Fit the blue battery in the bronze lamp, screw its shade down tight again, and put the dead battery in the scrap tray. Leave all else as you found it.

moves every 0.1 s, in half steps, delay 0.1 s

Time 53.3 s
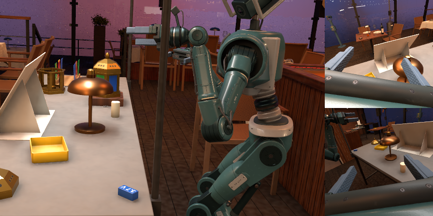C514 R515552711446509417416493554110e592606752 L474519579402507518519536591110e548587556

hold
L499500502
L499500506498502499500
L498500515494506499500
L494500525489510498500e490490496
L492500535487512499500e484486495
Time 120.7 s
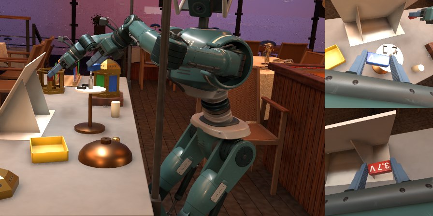C514 R380574679427567485480500598051e465532746 L434548611431567527536500593051e498524531

L448504576500484500500
L454504566500486500500
L467504545
L481502523497496501500
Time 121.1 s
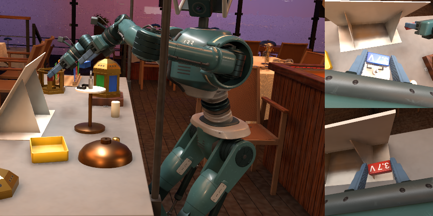C514 R380574679427567485480500598051e465532746 L424549627428567520526499597051e487522548

hold
L497500498500498500500
hold
hold
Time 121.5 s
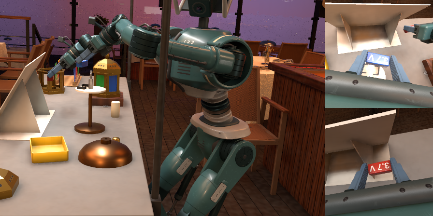C514 R380574678427567485480500598051e465532747 L422549629428567518525500597051e487522549

L508518491
L516536482
L513550482500498500500e505518480
L509556489
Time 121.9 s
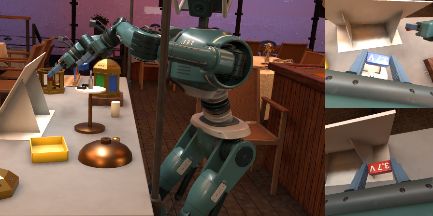C514 R380574678427567485480500598051e465531747 L424554627428567518524500597051e488525546

L505552496
L503542499
L500524500
hold
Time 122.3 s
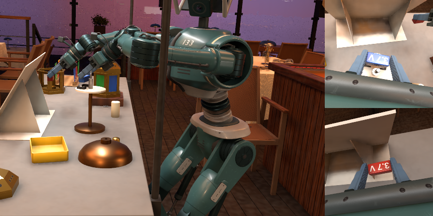C514 R380574679427567485480500598051e465531747 L425564626428567518524500597051e487530545

hold
hold
L500508500
L500516500
L500520500
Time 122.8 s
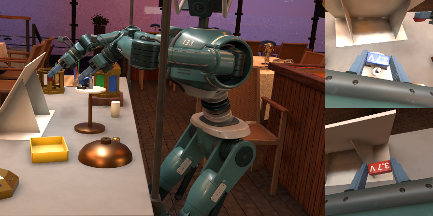C514 R380574679427567485480500598051e465531747 L425566626428567517524500597051e487531545

L500520500
hold
hold
hold
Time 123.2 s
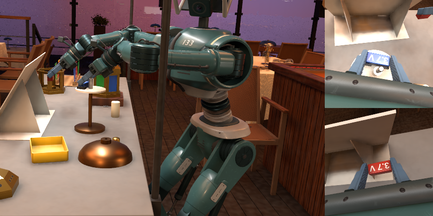C514 R380574678427567485480500598051e465531746 L424569626428567518524500597051e487532545

L500502500500500500515
hold
hold
hold
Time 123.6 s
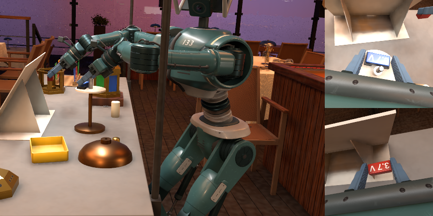C514 R380574678427567485480500598051e465531746 L424569626428567517524500597066e487533545

L500486500
L500464500
L502444497500500500490
L504434490
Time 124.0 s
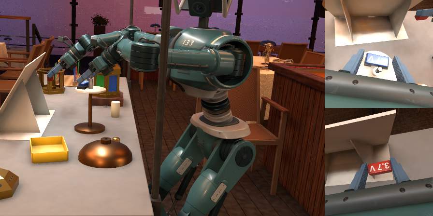C514 R380574679427567485480500598051e465531747 L425564626428567518524500597066e488529545

L511432474e519460474
L523434448500502500500e533466450
L535448425500506500500e549478429
L542468410500506500500
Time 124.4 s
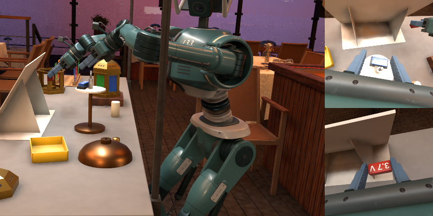C514 R380574679427567485480500598051e465531747 L428550618428567519525500597056e494522535

L545484405502506501500
L546496404502506501500
L547500402500506500500
L547502402500506500500e598518429
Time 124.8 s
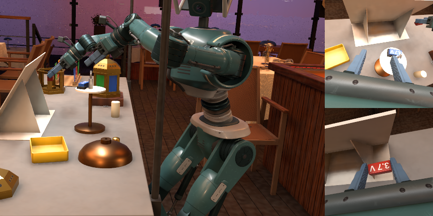C514 R380574679427567485480500598051e465531747 L439546597428566522530500596056e512526517

L546502404e606516436
L546504404500504500500e612520445
L545514405500506500500e615526456
L543530409500506500500e615532466
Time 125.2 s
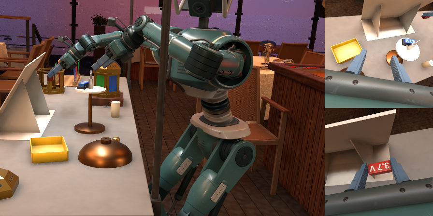C514 R380574679427567485480500598051e465532747 L449547576429565525533500594056e536530504

L539550418502506501500e610536479
L534570434502508501500e599532489
L525586452499506502500
L516598467499506502500
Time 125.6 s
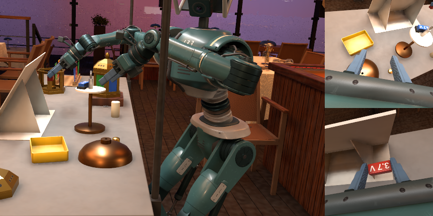C514 R380574678427567485480500598051e465531747 L457559560429565529538500593056e558537501

L512604477
L510602480502504501500
L510588485502504501500
L506562490
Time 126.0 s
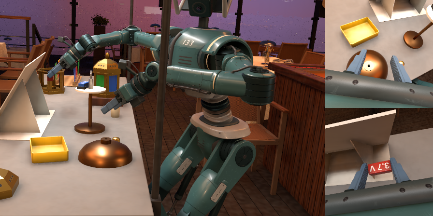C514 R380574679427567485480500598051e465531747 L460579555430564531541500591056e564542502

L503536495500502500500
L501514498
hold
hold
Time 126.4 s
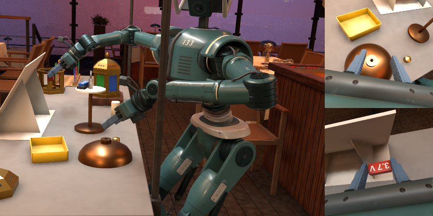C514 R380574679427567485480500598051e465531747 L461588554430564533543500590056e565544502

L493512496
L486528492
L485542490
L486546492
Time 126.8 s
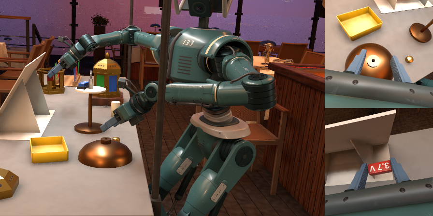C514 R380574679427567485480500598051e465531747 L459591553430564533543500590056e564545502

L493538496
L498528499
hold
L501504498
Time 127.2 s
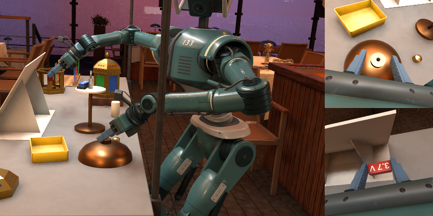C514 R380574678427567485480500598051e465531747 L457600551431564533543500590056e561548502

L500500500
hold
L500500500500500500460
L500500500500500500460
L500500500500500500460
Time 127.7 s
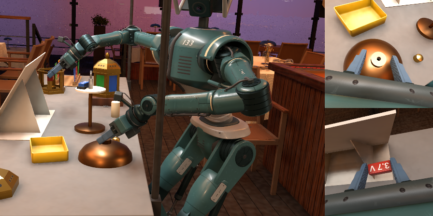C514 R380574679427567485480500598051e465531747 L457600551430564533543500590051e561549502

L500500500500500500460
L500500500500500500463
hold
hold
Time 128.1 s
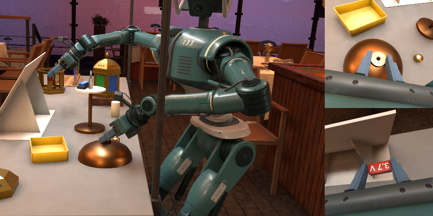C514 R380574679427567485480500598051e465531747 L457600551430564533543500590031e561549502

hold
L500476500e502482497
L498452503e502478497
L493432519
L488424538500502500500
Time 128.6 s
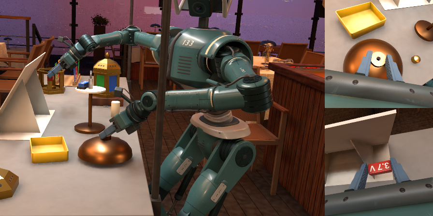C514 R380574678427567485480500598051e465531747 L457593552430564532542500591031e561545502

L483418550
L480414558500502500500
L479414560500502500500
L479414560500504500500e434472504
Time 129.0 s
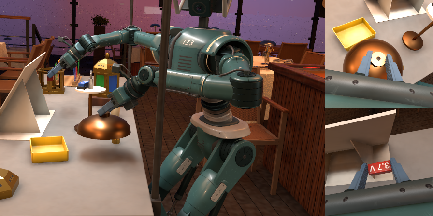C514 R380574679427567485480500598051e465531746 L453575563431564533543500590031e550543502

L479416560e432464507
L479416560
L479414560499502502500
L478416562499504502500
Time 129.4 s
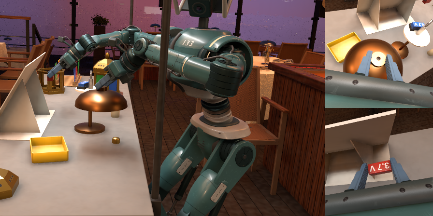C514 R380574678427567485480500598051e465532746 L449557577432564535545500589031e534535505

L475422567
L473432573502502501500
L473442582502502501500e423452549
L470454590500504500500
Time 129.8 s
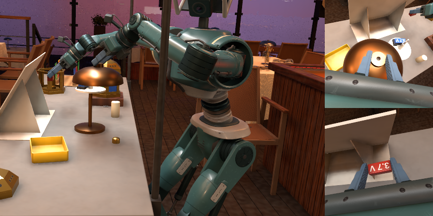C514 R380574678427567485480500598051e465532746 L444542590432564536547500588031e521528511

L467472595
L468486598
L467496599501502503500
L468508593
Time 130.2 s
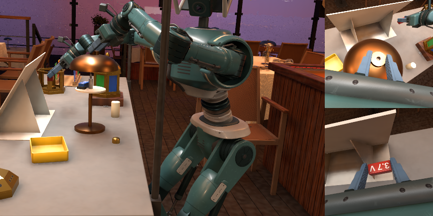C514 R380574679427567485480500598051e465531746 L436535613433564537548500587031e500519529

L479544565500502500500e462508547
L491574530e482530514
L499574506e492538497
L502556501502500501500e497532493
